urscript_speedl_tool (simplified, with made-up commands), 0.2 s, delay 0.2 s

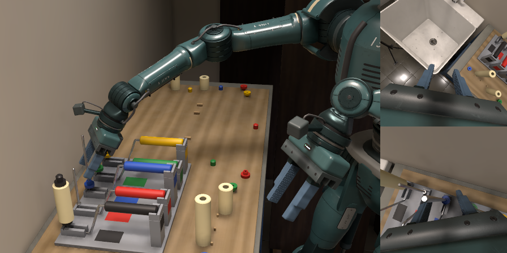R -276 701 1089, -51 84 -19, -34 1 94, 58. L 145 524 690, -51 84 -19, -34 1 94, 44. Base. Camera 807, -1 48 88, 100 2 0

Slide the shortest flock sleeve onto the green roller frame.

right: speedl(in_tool([-0.086, 0.105, -0.111, -0.07, 0.01, 0.09]), a=5)
right: rq_move(121)
left: speedl(in_tool([0.000, 0.000, 0.000, 0.00, 0.00, 0.00]), a=5)
left: rq_move(153)
set_base([0.000, 0.000, 0.00])
